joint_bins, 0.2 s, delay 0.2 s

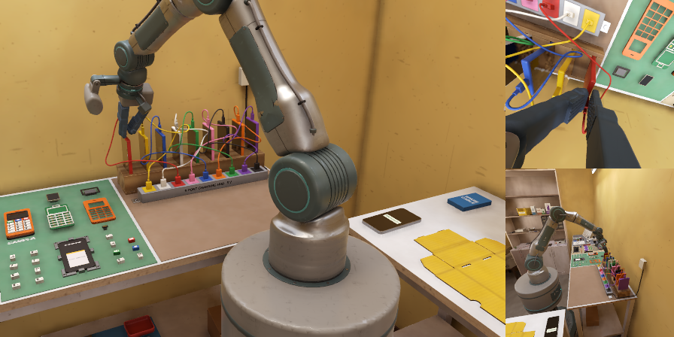R joints -39 31 93 -5 34 20, 561 411 179, 33 20 -92, -40 92 6, 5. Torso joints 171. Base. Camera -764 212 622, 91 -11 -39, -11 -99 3

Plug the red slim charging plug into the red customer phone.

128 128 127 128 129 128 0 128 128 128 128
